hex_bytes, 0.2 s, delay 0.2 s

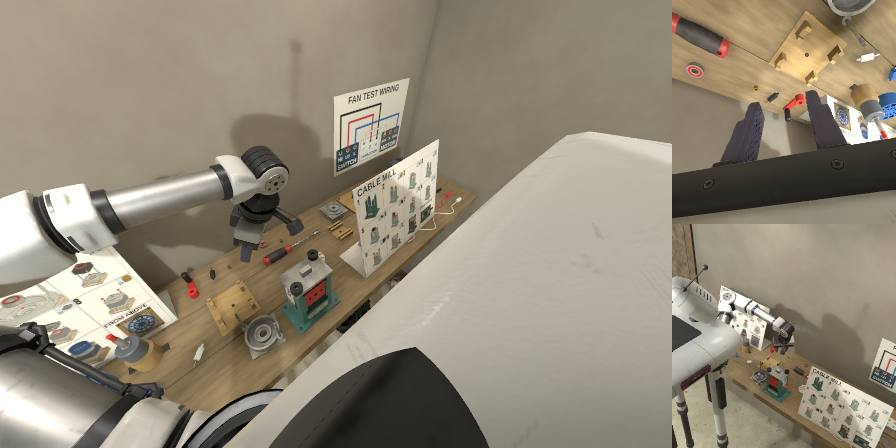R -205 407 340, -37 93 1, -2 0 -100, 42. Base. Camera 607, 0 69 72, 100 0 0

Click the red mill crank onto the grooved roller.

7677DD8AB83E75D4BC9D6800800800
